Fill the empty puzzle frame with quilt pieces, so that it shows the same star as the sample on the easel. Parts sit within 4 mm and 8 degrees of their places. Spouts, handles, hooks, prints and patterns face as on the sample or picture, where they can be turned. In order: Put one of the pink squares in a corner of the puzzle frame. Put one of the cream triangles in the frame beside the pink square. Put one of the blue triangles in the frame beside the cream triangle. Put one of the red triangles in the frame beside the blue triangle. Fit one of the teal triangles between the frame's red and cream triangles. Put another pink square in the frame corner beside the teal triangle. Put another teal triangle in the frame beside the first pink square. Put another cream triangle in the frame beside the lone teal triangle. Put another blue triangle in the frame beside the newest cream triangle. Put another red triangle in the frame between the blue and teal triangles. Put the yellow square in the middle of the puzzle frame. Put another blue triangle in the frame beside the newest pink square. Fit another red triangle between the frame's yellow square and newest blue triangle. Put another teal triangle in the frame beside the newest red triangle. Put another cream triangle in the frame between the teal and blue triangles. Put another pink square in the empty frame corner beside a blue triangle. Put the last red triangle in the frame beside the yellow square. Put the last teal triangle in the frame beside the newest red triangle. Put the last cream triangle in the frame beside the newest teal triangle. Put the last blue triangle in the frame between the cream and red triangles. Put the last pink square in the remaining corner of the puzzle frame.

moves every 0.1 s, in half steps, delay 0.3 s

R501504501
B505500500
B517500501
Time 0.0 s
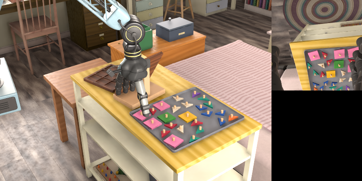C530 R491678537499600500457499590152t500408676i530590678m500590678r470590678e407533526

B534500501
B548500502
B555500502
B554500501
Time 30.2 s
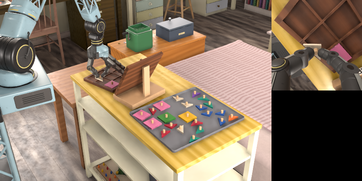C530 R441727683500600500600500506006t500483676i530626656m500512679r470626656e415553647

R501518499
R503514500
R503510500
R501508499
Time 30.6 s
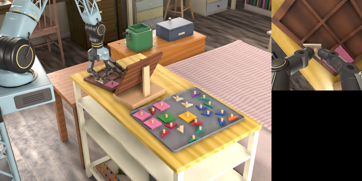C530 R441731682500600500600500506006t500483676i530626656m500512679r470626656e417555649

R501508499
hold
R501504499
hold
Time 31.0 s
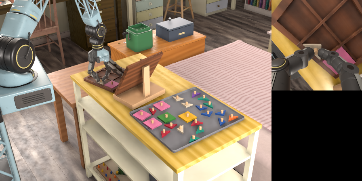C530 R441733682500600500600500506006t500483676i530626656m500512679r470626656e418557650

hold
Rt500490500m500507499
Rt500487499
Rt500488498m500507499
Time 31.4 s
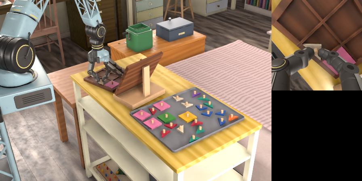C530 R441733682500600500600500506005t500483676i530626656m500512679r470626656e418557650

Rt500494499m500508500
Rt500502501m500504501
Rt500505501m500501501
Rt500505501m500499500
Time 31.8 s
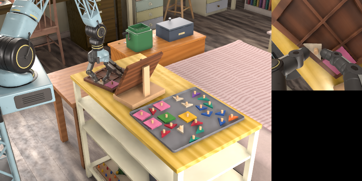C530 R441733682500600500600500506023t500472675i530626656m500518678r470626656e418557650

hold
Rt500502500
Rr500502498
hold
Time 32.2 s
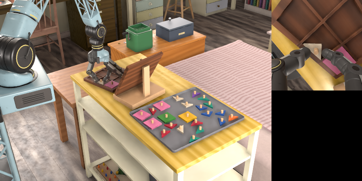C530 R441733682500600500600500506021t500476676i530626656m500520678r470626656e418557650

hold
R503500500
R503494500
R501482501
R501470501
R510466504
R524466507
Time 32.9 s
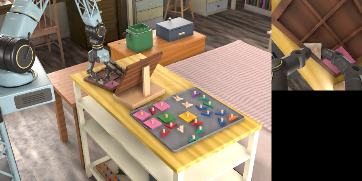C530 R441732682500600500600500506020t500477676i530626656m500520678r470626656e418556649

R548466516
R570466523
R591470530500498500500
R602474529
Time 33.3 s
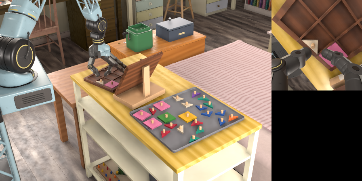C530 R444724683500600500600500506020t500477676i530626656m500520678r470626656e416552646

R609478528500496500500
R609482525500494500500
R612488522500492500500
R615494516500492500500
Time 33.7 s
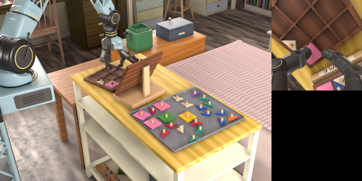C530 R463718689500600500600500508020t500477676i530626656m500520678r470626656e421552643

R616500509501492499500
R616504504501492499500
R615508499501492499500
R614510494500490500500
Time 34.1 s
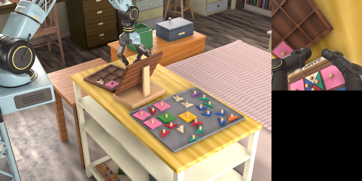C530 R486715693500600499599501513020t500477676i530626656m500520678r470626656e432558642

R613512487500490500500
R613514481501490499500
R610514473501492499500
R608512463501492499500
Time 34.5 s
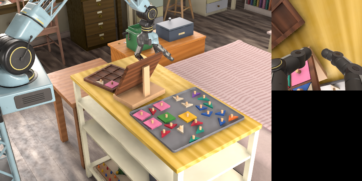C530 R509716692499600499598501520020t500477676i530626656m500520678r470626656e446567640

R601510447501490499500
R594510435501490499500
R581510422500490500500
R571508412499492499500
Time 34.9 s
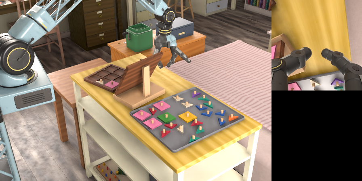C530 R532718686499600500597501526020t500477676i530626656m500520678r470626656e459576635

R559510404499492499500
R552510400500492500500
R546512397500492500500
R543512395500492500500
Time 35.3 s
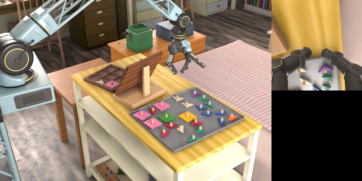C530 R548719669500600500594500533020t500477676i530626656m500520678r470626656e469581626

R541514395500492500500
R539516393500494500500
R536520396500496500500
R534520399500496500500
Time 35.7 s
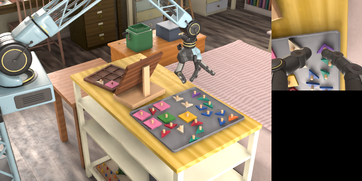C530 R557720648500600500592500539020t500477676i530626656m500520678r470626656e475580614

R528520410
R524522423
R519522443
R515522462
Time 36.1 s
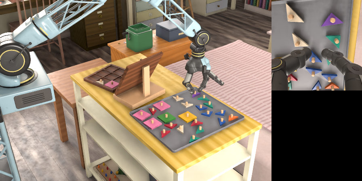C530 R564724626500600501591500542020t500477676i530626656m500520678r470626656e481581601

R510518481
R504514493
hold
hold
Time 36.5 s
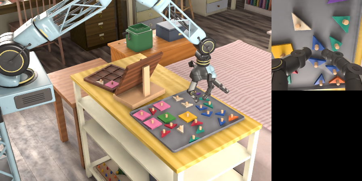C530 R567727615500600501591500542020t500477676i530626656m500520678r470626656e484583594

hold
R504512501
R506522503
R506530503
R506530503
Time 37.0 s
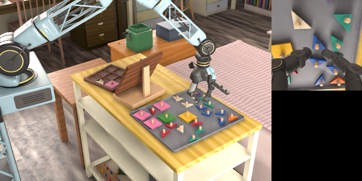C530 R567728615500600500591500542020t500477676i530626656m500520678r470626656e485584594

R503524503
R501518501
R501510501
R503506500
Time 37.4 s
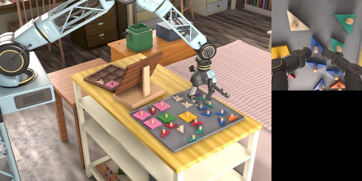C530 R568733615500600500591500542020t500477676i530626656m500520678r470626656e486588594

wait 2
Rt500506500m500492500
hold
Rm500492500
Rt500503500
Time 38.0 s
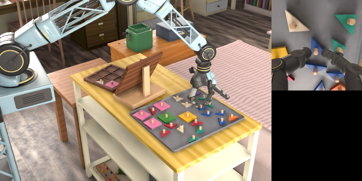C530 R568735615500600500591500542020t500477676i530626656m500520678r470626656e487589594

Rm500496499
Rt500504500m500494499
Rt500505499m500492498
Rt500506499m500490498
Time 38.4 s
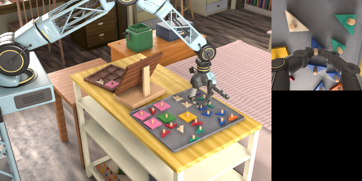C530 R568735615500600500591500542007t500482676i530626656m500513679r470626656e487589594

Rt500507498m500489496
Rm500489495
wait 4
R501506501
hold
hold
R503502500
R503496500
R503482500
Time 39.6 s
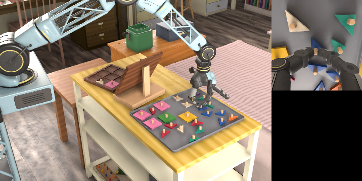C530 R568735615500600500591500542005t500483677i530626656m500511679r470626656e487589594

R500466503
R497454514
R492450528
R485448555
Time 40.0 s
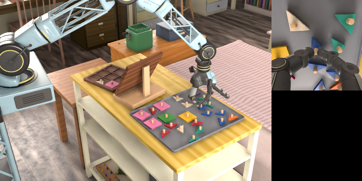C530 R568733615500600500591500542005t500482677i530626656m500511679r470626656e486587594

R477452575499502501500
R471462597499508501500
R469476604500514500500
R467492609500520500500
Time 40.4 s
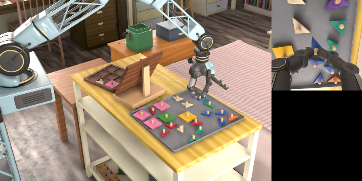C530 R566722620500600500591500542005t500482677i530626656m500511678r470626656e482580597

R465504608500526500500
R462510608500530500500
R458512607500534500500
R452510604501538501500
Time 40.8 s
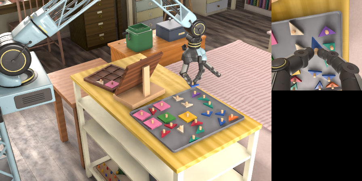C530 R559716641500600500594500533005t500482677i530626656m500511678r470626656e475577609

R449510604501540501500
R447506599500542500500
R441504599500542500500
R438502596500544500500
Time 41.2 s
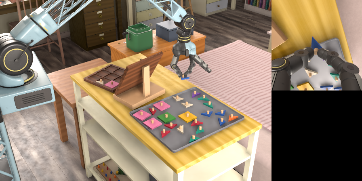C530 R549717663500600500600500509005t500482677i530626656m500511678r470626656e469579624

R435500593500544500500
R431498589500544500500
R427496588500546500500
R422496583500546500500
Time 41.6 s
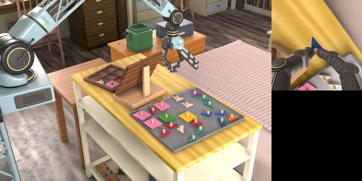C530 R537717683500600500598500478005t500482677i530626656m500511678r470626656e459580638

R419496578501546501500
R412496571501544501500
R406496560500544500500
R399498547500544500500
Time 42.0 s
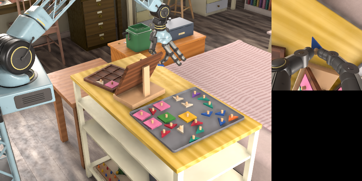C530 R521716701500600499585500447005t500482677i530626656m500511678r470626656e447579650

R393502533500544500500
R394506509500542500500
R392508491500540500500
R398514468500538503500
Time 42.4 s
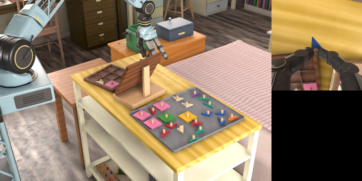C530 R501715714500600500563500423005t500482677i530626656m500511678r470626656e431576658

R402518452500536503500
R410522438499534501500
R414524431499528501500
R421526426499522501500
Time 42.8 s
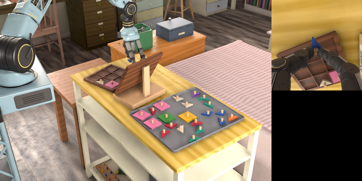C530 R479716712500600500538500407005t500482677i530626656m500511678r470626656e416568660

R429528426499516501500
R437528433
R448526441499504501500
R464524454
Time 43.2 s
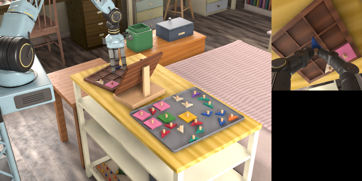C530 R461720698500600501517501401005t500482677i530626656m500511678r470626656e406559657

R475522468
R486518483
R496512493
hold
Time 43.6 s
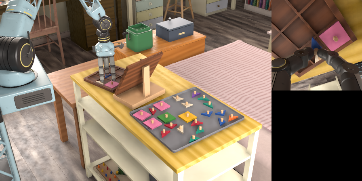C530 R449725685500600500513500401005t500482677i530626656m500511678r470626656e404555654

hold
hold
hold
hold
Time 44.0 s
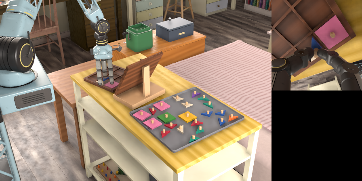C530 R447727683500600500513500401005t500482677i530626656m500511678r470626656e405556654

hold
R501502501
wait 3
R503512500508504497500
R503520500517508494500
R504522496518506495500
R503516494515502495500
R500516497
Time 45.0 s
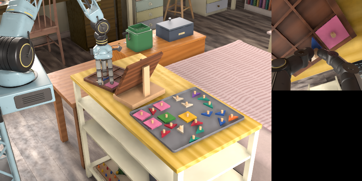C530 R447727683500600502512502401005t500482677i530626656m500511678r470626656e406555653

R500516500
R501514501
R503512500
R503510500493500504500
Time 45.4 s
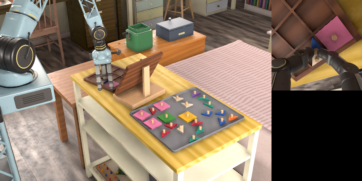C530 R447731682504599512510512401005t500482677i530626656m500511678r470626656e418554647

R503508503486500506500
R502504507482500505500
R503504503483500503500e441512535
hold
